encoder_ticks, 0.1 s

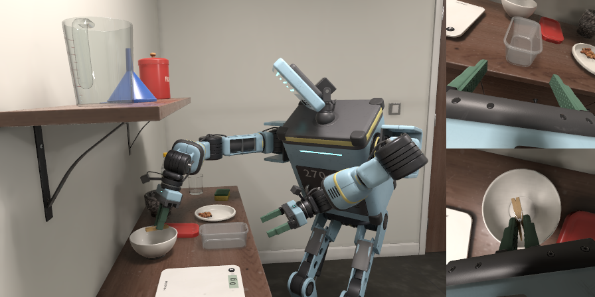R joints 122 26 -90 57 -105 76 51, 739 -268 96, 35 -11 -93, -33 -94 -2, 11. L joints 132 18 -130 129 -9 -60 -61, 466 -41 60, 66 -65 -38, -70 -71 0, 110. Torso joints 347. Camera 1327 566 506, -72 -67 -17, -67 74 -4
3439,2349,1025,2691,848,2918,2630,11,3555,2253,565,3516,1947,1371,1353,110,347

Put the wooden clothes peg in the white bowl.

3413,2342,1021,2672,838,2889,2626,8,3555,2253,565,3516,1947,1371,1353,110,347
